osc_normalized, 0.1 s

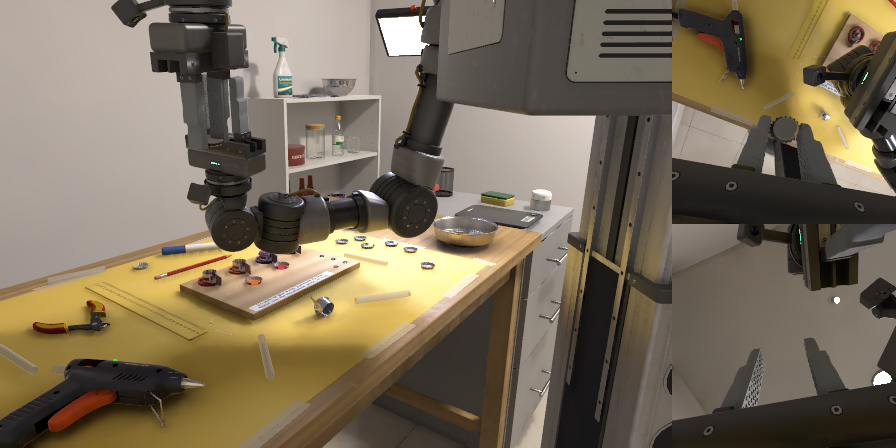R 442 -117 356, -2 14 99, -87 48 -9, 43. L 434 2 299, 2 -10 -99, -42 -91 8, 29. Base. Camera 291 580 357, -1 -96 -28, -100 1 0

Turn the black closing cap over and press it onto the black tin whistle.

[0.001, 0.044, 0.002, 0.000, 0.000, 0.000, 0.21, 0.011, -0.086, 0.155, -0.018, -0.006, -0.035, 0.54, 0.000, 0.000, 0.000]
